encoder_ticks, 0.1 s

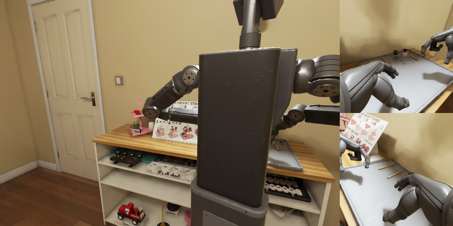R joints 49 54 -79 127 43 -46 53, 386 -65 121, -17 29 -94, 85 53 1, 64, tips 12 1 105, 20 77 106, 5 77 105, -8 33 56, -18 32 50. L joints 1 62 -50 137 2 -37 96, 335 98 102, 2 -64 -77, -100 -1 -2, 59, tips 12 -3 104, 20 -75 106, 6 -75 105, -8 -34 55, -18 -32 50. Torso joints 769. Base. Camera -602 -126 463, 80 55 -22, 56 -83 -2
2605,2663,1147,3495,2535,1520,2647,64,12,1,105,20,77,106,5,77,105,-8,33,56,-18,32,50,2058,2756,1475,3604,2074,1622,3141,59,12,-3,104,20,-75,106,6,-75,105,-8,-34,55,-18,-32,50,769,0,0,2048

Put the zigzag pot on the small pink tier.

2605,2658,1147,3496,2531,1514,2651,64,13,1,105,20,77,106,5,77,105,-8,33,56,-18,32,50,2054,2761,1478,3604,2072,1629,3144,59,13,-4,104,20,-75,105,6,-75,105,-8,-34,55,-18,-32,51,769,2,-20,2044
